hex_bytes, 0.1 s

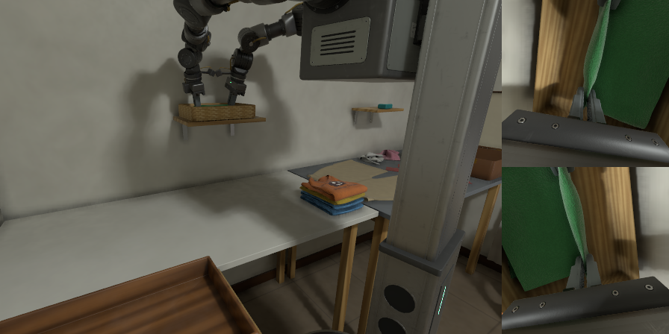R -94 85 1192, -28 94 18, -46 -29 84, 7. L -223 85 1122, 2 94 34, 45 30 -84, 8. Base. Camera 1234, 0 29 96, 100 0 0

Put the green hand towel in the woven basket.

801808803800800800F6580080180080E803803F59800800800
